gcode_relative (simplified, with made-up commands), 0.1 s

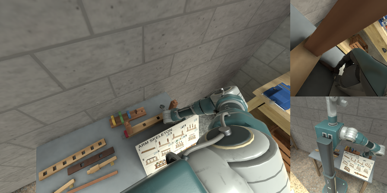R 294 -396 24, -15 0 -99, 1 -100 0, 3, tips 15 33 124, 17 58 125, 6 44 70, -10 40 62, -21 39 56. Base. Head -27 56. Camera 116 -38 867, 50 -25 -83, -45 -89 0

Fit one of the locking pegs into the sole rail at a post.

G91 G1 X0.8 Y-0.1 Z5.0 A0.2 B-0.6 C0.0 S0.0
M100 (middle) 0.0 0.1 -1.5
M100 (ring) 0.1 -0.1 -1.4
